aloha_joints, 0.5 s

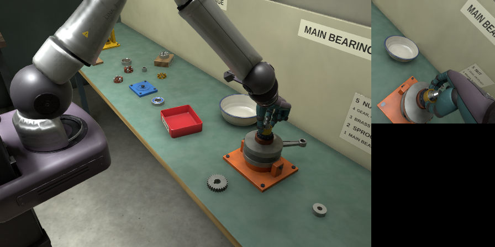R joints 11 48 -24 95 -94 -34 78, 588 -203 159, 0 0 -100, 99 10 0, 30, tips 15 24 124, 24 68 125, 6 69 126, -10 40 66, -22 39 60. Torso joints 812. Base. Camera -71 -602 692, 53 62 -58, 75 -66 -1
[0.199, 0.835, -0.421, 1.656, -1.634, -0.599, 1.353, 0.31, 0.015, 0.024, 0.124, 0.024, 0.068, 0.125, 0.006, 0.069, 0.126, -0.010, 0.040, 0.066, -0.022, 0.039, 0.060, 0.812, 0.000, 0.000, 0.000]

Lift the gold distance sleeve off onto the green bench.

[0.202, 0.840, -0.418, 1.656, -1.626, -0.596, 1.343, 0.13, 0.019, 0.059, 0.111, 0.021, 0.052, 0.120, 0.006, 0.051, 0.118, -0.010, 0.040, 0.061, -0.021, 0.040, 0.056, 0.812, 0.000, 0.000, 0.000]
